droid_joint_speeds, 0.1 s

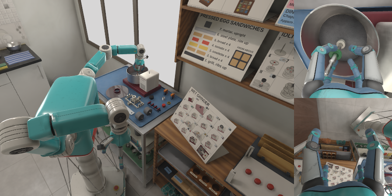R joints 9 147 9 108 -31 86 109, 315 -367 395, 0 0 -100, 0 100 0, 126, tips 0 -73 123, 72 0 123, 0 72 123, -72 0 123. L joints 59 91 -61 68 -88 91 -15, 410 670 159, -10 13 -99, 99 -11 -12, 42, tips 0 28 123, 27 0 124, 0 -28 123, -27 0 123. Torso joints 421. Base. Camera 384 -833 1035, 5 78 -63, 100 -7 0

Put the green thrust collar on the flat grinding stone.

[0.00, 0.00, 0.00, 0.00, 0.00, 0.00, 0.00, 0.00, 0.000, 0.000, 0.000, 0.000, 0.000, 0.000, 0.000, 0.000, 0.000, 0.000, 0.000, 0.000, -0.11, -0.14, -0.12, 0.08, -0.27, -0.12, 0.19, 0.78, 0.000, 0.000, 0.000, 0.000, 0.000, 0.000, 0.000, 0.014, -0.001, 0.000, 0.000, 0.000, 0.000, 0.000, 0.000, 0.00]
